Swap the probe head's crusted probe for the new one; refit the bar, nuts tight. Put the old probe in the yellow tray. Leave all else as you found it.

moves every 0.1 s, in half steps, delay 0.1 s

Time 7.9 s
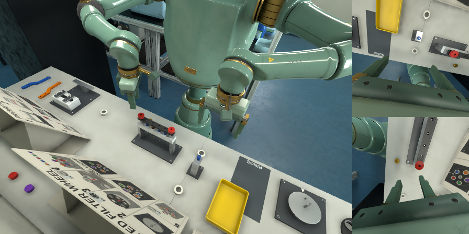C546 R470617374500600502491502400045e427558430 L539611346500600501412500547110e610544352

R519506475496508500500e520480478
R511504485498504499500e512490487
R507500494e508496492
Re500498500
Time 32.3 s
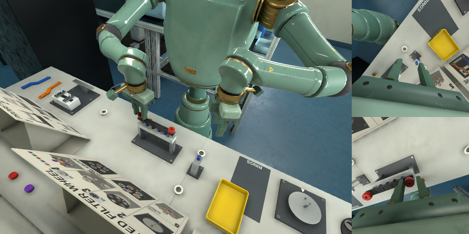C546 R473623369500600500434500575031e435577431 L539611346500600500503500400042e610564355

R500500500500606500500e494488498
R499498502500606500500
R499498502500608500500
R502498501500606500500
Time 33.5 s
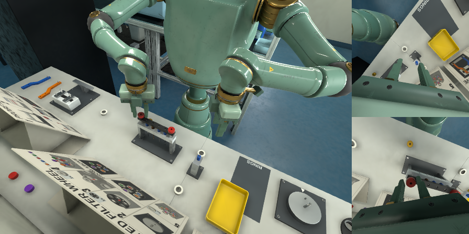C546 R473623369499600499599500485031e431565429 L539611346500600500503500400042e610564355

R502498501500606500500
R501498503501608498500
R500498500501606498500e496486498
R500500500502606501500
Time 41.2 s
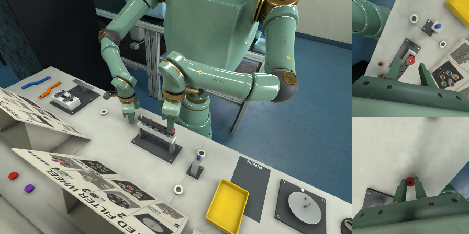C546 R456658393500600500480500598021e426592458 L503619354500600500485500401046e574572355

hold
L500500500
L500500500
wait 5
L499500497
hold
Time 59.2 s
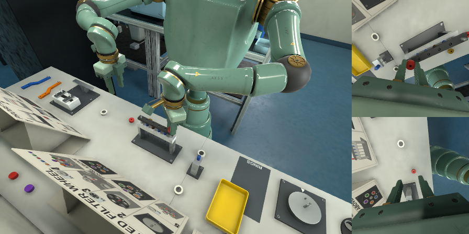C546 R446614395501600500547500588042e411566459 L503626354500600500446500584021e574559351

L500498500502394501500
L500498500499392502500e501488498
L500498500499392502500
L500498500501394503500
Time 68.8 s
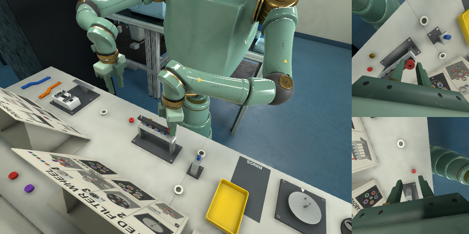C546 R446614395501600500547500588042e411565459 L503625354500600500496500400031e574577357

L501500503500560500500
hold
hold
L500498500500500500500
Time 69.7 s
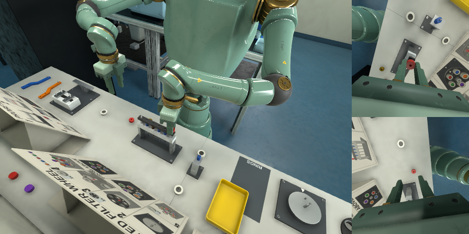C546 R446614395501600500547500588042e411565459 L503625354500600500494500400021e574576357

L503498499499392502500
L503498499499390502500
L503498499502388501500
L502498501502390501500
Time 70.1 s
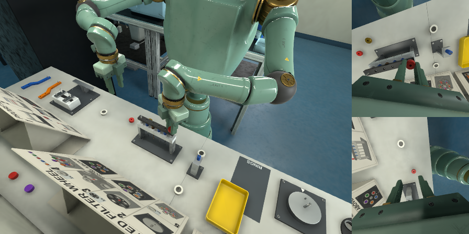C546 R446614395501600500547500588042e411565459 L503625354500600500570500429021e575573355

L502498501502392501500
L502498501502390501500
L502498501500390500500e500488496
L500498500500392500500
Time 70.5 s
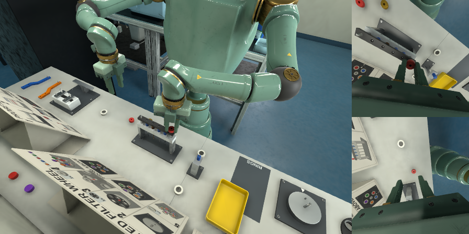C546 R446614395501600500547500588042e411566459 L503625354500600500600500504021e575569354

L500498500501392503500
L500498500501390503500
L500498500500390500500
L500498500500390500500
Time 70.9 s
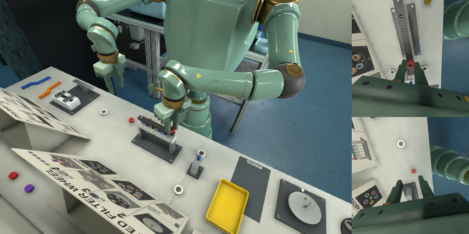C546 R446614395501600500547500588042e411566459 L503625354501600500564500577021e574565353

L500498500501390503500
L500498500501390503500
L500498500502390501500
L500498500502390501500
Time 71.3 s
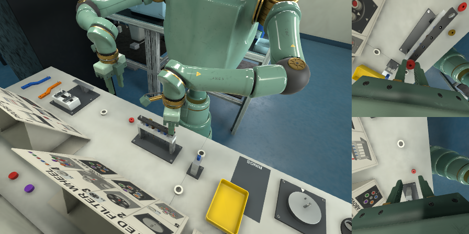C546 R446614395501600500547500588042e411566459 L503625354500600500486500599021e574561352

L500498500500390500500
L500498500500392500500e501488498
L500498500499392502500
L500500500499390502500
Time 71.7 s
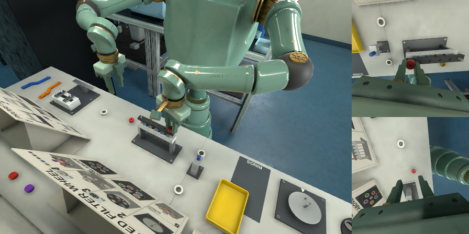C546 R446614395501600500547500588042e411565459 L503625354500600500417500555021e574557351

L500498500502400501500
L500494500502438501500
L500488500
L502486501
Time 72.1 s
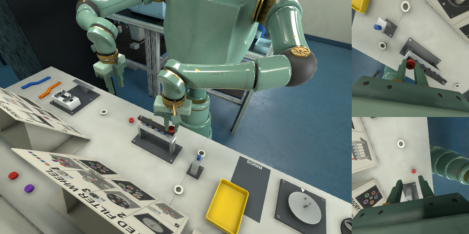C546 R446614395501600500547500588042e411565459 L503623354500600500400500510021e573554351

L502488501
hold
L500498500
L500498500
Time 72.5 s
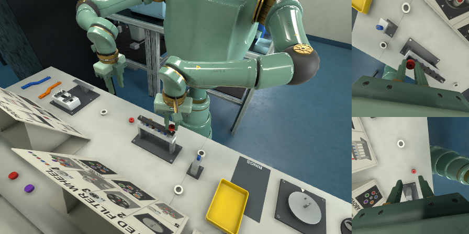C546 R446614395501600500547500588042e411565459 L503622354500600500401500510021e574553350

hold
L502498501
L508488501
L520480499500502500500
L548486498500506500500
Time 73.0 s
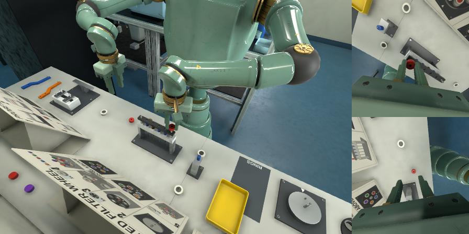C546 R446614395501600500547500588042e411565459 L504620354500600500401500511021e576551350

L578496495500510500500
L596502494500512500500
R504498500 L599504495501512498500
R513500490 L599506495501514498500
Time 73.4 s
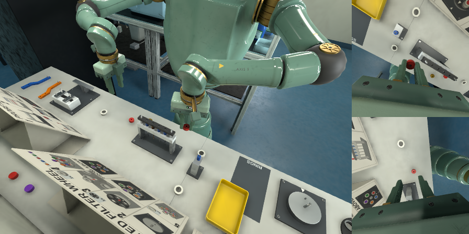C546 R446614395501600500547500588042e411565459 L521619352499600500402499518021e595551350

R527502476 L596512494501514498500
R549504460e531512446 L592530492501514498500
R568504446 L583548493501514498500
R575506438 L565568494498512499500
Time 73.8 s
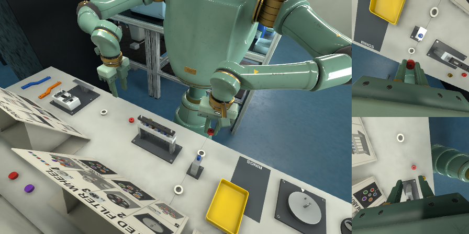C546 R454615388501600500547500588042e417567448 L541624351500600500404499529021e613554354

R576506436 L545582497498512499500
R578506437 L530590500500510500500
R578506437 L522590498500508500500
R577508439e573508439 L516586498499506502500
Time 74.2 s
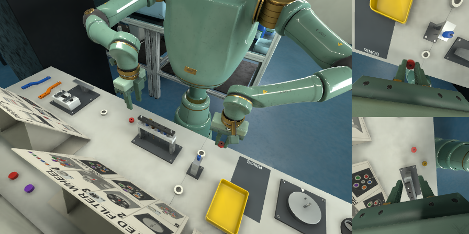C546 R471617374500600501547499588042e430567431 L551643350500600501407500536021e617563358

R572510445e573510448 L511576500499504502500
R557512461e558510463 L504556502
R540512475 L500534500
R525510486 L499520502
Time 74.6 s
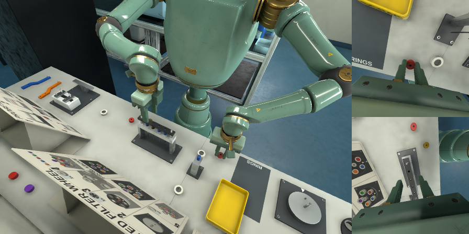C546 R485619363500600501547499588042e444569422 L553658350500600501408500539021e616569359

R516506493 L499512502
L499510502
L500510500500500500500
hold
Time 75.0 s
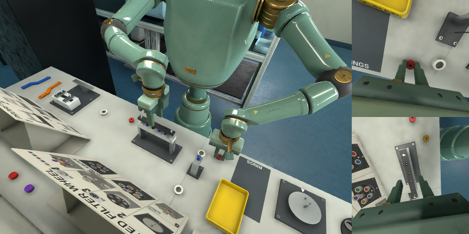C546 R488620362500600500547500588042e445570421 L553659350500600500408500539021e615569359

hold
R501500498
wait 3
R499500497
hold
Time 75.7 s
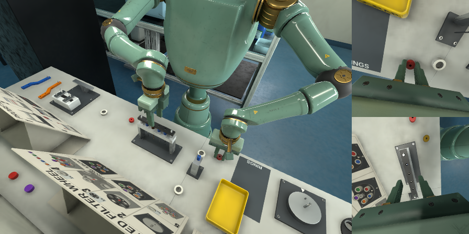C546 R487620362500600500547500588042e446570421 L553659350500600500408500539021e615569359

hold
hold
R499512497
R502526496500500500492
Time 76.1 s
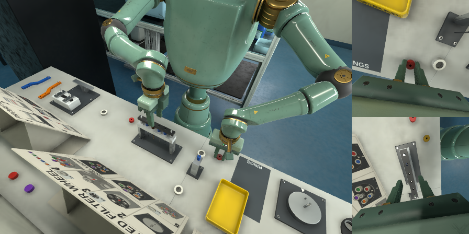C546 R487621361500600500547500588042e446570421 L553659350500600500408500539021e615569359

R502532496
R501530498500500500496
R500524500
R500516500
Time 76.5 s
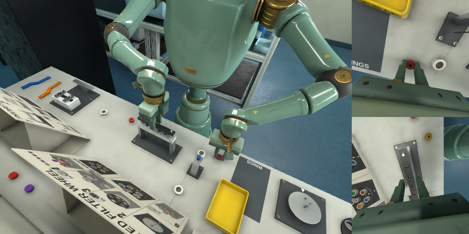C546 R488628361500600500547500588030e447574422 L553659350500600500408500539021e615569359

hold
R501502498
R501500498500500500470 L499510502500500500517
hold
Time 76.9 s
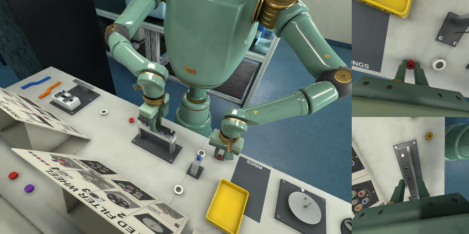C546 R488629361500600500547500588017e448575422 L553659350500600500408500539030e615570359

L500508500
R498500499
hold
hold
R498490499 L500480500
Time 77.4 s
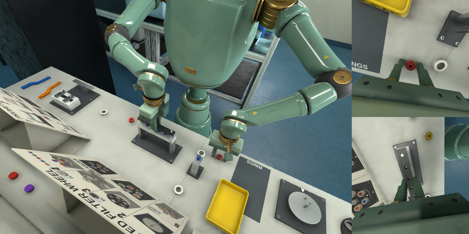C546 R488629361501600500547500588017e448575422 L553660350500600500408500539038e615570359

R498480499 L500458500500502500500
R498474499 L497438501500510500500
R498472499 L493426501500520500500
R496464498 L490430503500530500500
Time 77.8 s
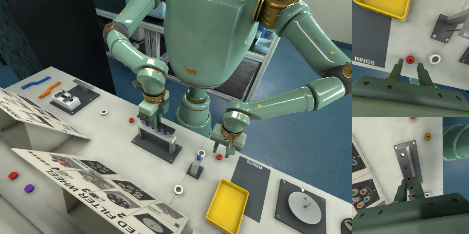C546 R488624361501600500547500588017e446572421 L552648350500600500411500546038e618564358

R491456501 L490438503501536498500
R466462519 L490442503501538498500
R439472538 L490444504500538500500
R421484550 L487444505500538500500
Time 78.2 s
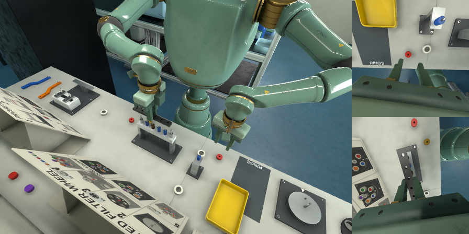C546 R481616365500600499547501588017e438567424 L550635350499600500428500569038e619559357

R413490553 L488444504501536498500
R414494551e434502561 L486446503500536500500
R415494549502500501500e442504563 L481450503499538502500
R417494550 L472458504497536503500
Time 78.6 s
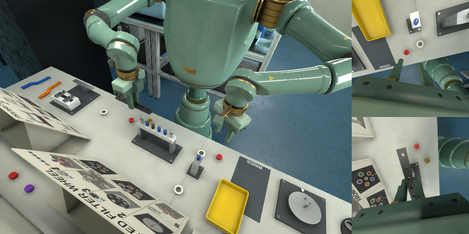C546 R462615376500600499547500588017e424568438 L546623351499600500451499587038e618554356

R422494548 L463468506495534507500
R442498537 L449480507495534513500
R460498525 L440490508495534517500
R474498515 L436498508494532519500
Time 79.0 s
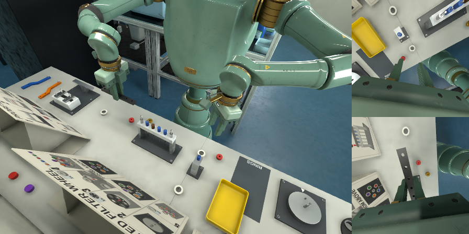C546 R449614384500600500547500588017e416566449 L536618352490599498475500597038e613554354

R485498509 L433498509496530520500
R493500506 L433498511498530521500
L431498510497530523500
L430500512499530523500
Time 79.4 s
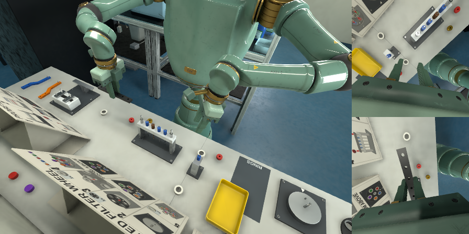C546 R447614385500600500547500588017e415566451 L521618355474597500499500600038e607559353

L432500513502530522500
L433498511502532522500
L432498513502530522500
L432496513504530521500
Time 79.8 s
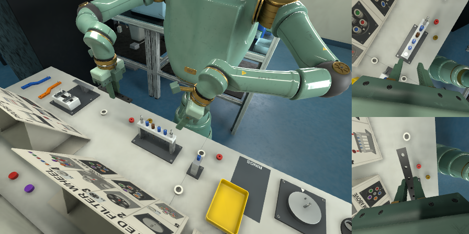C546 R447614385500600500547500588017e415566451 L505618357460591509523500597038e600564353

L434496514506530522500
L435498516507530520500
L437502515508528518497
L448512515505518513507
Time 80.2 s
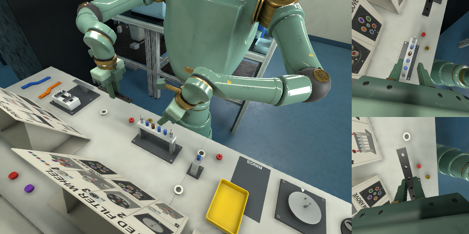C546 R447614385500600500547500588017e415566451 L491618361451584525544499590035e590570353

L461520516
L476518512499502502500
L488512508
L496506505
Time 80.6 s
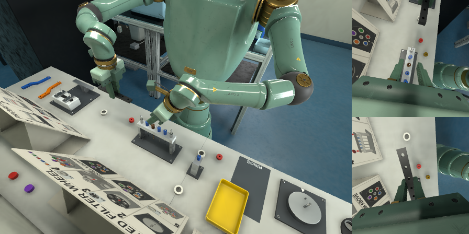C546 R447614385500600500547500588017e415566451 L485622363450582527548500588035e584573355

L499502502500498500503
hold
L500500500500500500496
hold
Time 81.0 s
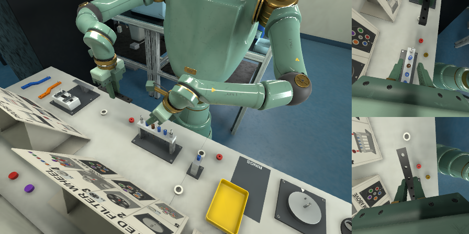C546 R447614385500600500547500588017e415566451 L485622364450582527547500588034e584573355

hold
L502498501
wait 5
R501498503
hold
hold
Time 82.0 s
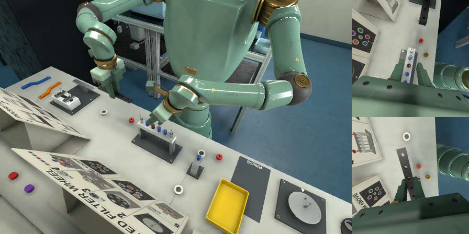C546 R447614386500600500547500588017e415566451 L485622363450582527547500588034e584573355

R502498501
hold
L500502500
L502516501
L504530502500500500496
L504536502
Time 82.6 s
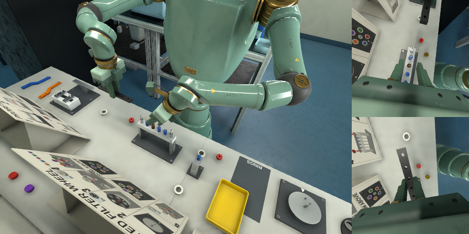C546 R447614386500600500547500588017e415566451 L485624364450582527547500588034e584575355

L502536501500500500492
L501528503
L500518500
L500508500
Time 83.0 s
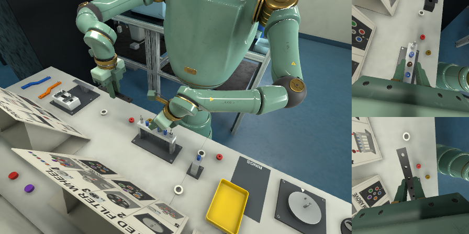C546 R447614386500600500547500588017e415566451 L485631364450582527548500588026e584578357

hold
hold
L502498501500500500474
hold
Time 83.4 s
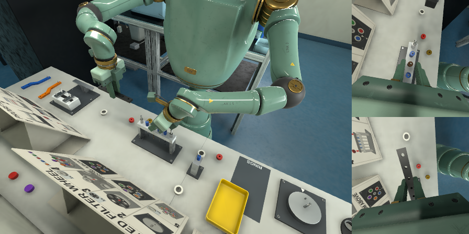C546 R447614386500600500547500588017e415566451 L485632364450582527548500588017e584579357

hold
L499500502
L499498502
L499486502
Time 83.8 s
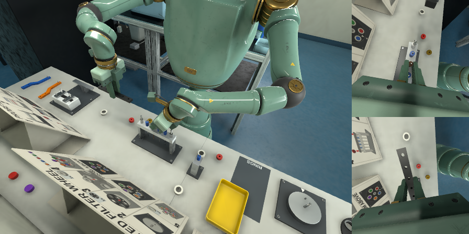C546 R447614386500600500547500588017e415566451 L485632364450582527547500588010e584579357

L501474503
L502466501
L502460501
L501448503
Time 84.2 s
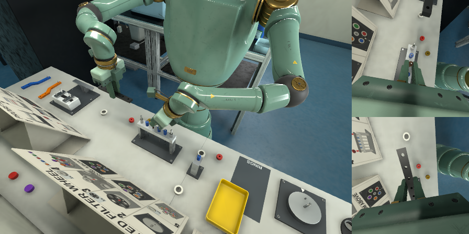C546 R447614386500600500547500588017e415566451 L485625364450582527548500588010e584575355

L502442501e503464486
L500448500e503466488
L499458502
L501470503
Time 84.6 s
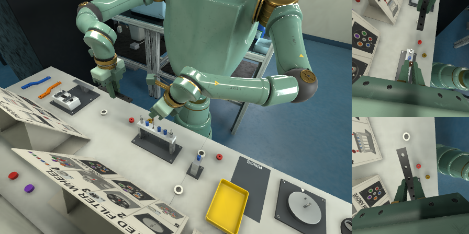C546 R447614386500600500547500588017e415566451 L485614364450582527547500588010e585568353

L502480501
L500490500
hold
hold
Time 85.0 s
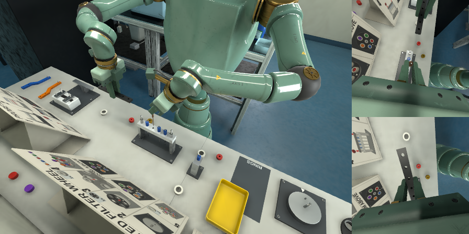C546 R447614386500600500547500588017e415566451 L485611363450582527548500588010e585567353

hold
L506482511
L514466519
L532456511497508497500
L549456496495518491500
